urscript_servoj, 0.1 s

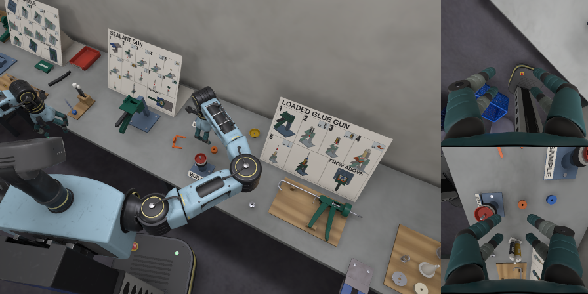R joints 87 61 -85 100 89 -93 61, 482 -292 169, -1 1 -100, 92 -38 -1, 40, tips 19 -28 131, 19 28 131, -19 28 131, -19 -28 131. L joints 124 73 -122 114 -81 87 -32, 421 328 191, 0 0 -100, 34 -94 0, 59, tips 19 37 131, 19 -38 131, -19 -37 131, -19 37 131. Torso joints 655. Base. Camera -160 -485 1180, 50 12 -86, 15 -99 -5
servoj([1.5121, 1.0642, -1.4770, 1.7430, 1.5610, -1.6201, 1.0712]) # right
rq_move(164) # right
set_thumb([0.019, -0.028, 0.131]) # right
set_index([0.019, 0.028, 0.131]) # right
set_middle([-0.019, 0.028, 0.131]) # right
set_ring([-0.019, -0.028, 0.131]) # right
servoj([2.1595, 1.2827, -2.1343, 1.9924, -1.4205, 1.5106, -0.5634]) # left
rq_move(121) # left
set_thumb([0.019, 0.037, 0.131]) # left
set_index([0.019, -0.038, 0.131]) # left
set_middle([-0.019, -0.037, 0.131]) # left
set_ring([-0.019, 0.037, 0.131]) # left
set_torso([0.655])
set_base([0.000, 0.000, 0.0000])

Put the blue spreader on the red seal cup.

servoj([1.4746, 0.9347, -1.4974, 1.4570, 1.5147, -1.5592, 1.1847]) # right
rq_move(160) # right
set_thumb([0.019, -0.029, 0.131]) # right
set_index([0.019, 0.029, 0.131]) # right
set_middle([-0.019, 0.029, 0.132]) # right
set_ring([-0.019, -0.029, 0.131]) # right
servoj([2.1594, 1.2836, -2.1344, 1.9929, -1.4203, 1.5106, -0.5635]) # left
rq_move(122) # left
set_base([0.000, 0.000, -0.0001])
